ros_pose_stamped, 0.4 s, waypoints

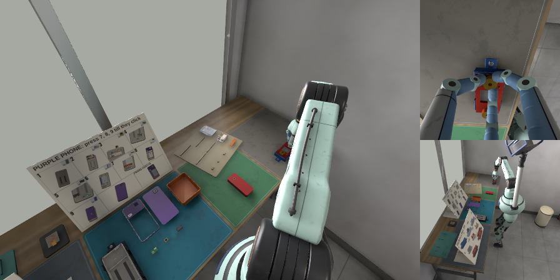R 221 -612 43, 0 0 -100, -90 44 0, 18, tips 0 -17 146, 17 3 145, -11 13 145. Base. Camera 27 154 768, 50 -47 -72, -69 -73 0
pose: {position: {x: 0.2208, y: -0.6122, z: 0.0428}, orientation: {x: -0.530, y: 0.848, z: 0.002, w: 0.002}}
gripper: {position: 0.0182}
thumb: {thumb_x: 0.0000, thumb_y: -0.0167, thumb_z: 0.1459}
index: {index_x: 0.0173, index_y: 0.0028, index_z: 0.1450}
middle: {middle_x: -0.0112, middle_y: 0.0130, middle_z: 0.1454}
base: {forward: 0.0000, left: 0.0000, turn_left: 0.000}

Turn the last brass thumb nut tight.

pose: {position: {x: 0.2203, y: -0.6114, z: 0.0435}, orientation: {x: -0.527, y: 0.850, z: 0.002, w: 0.002}}
gripper: {position: 0.0219}
thumb: {thumb_x: 0.0000, thumb_y: -0.0202, thumb_z: 0.1455}
index: {index_x: 0.0188, index_y: 0.0074, index_z: 0.1445}
middle: {middle_x: -0.0138, middle_y: 0.0153, middle_z: 0.1453}
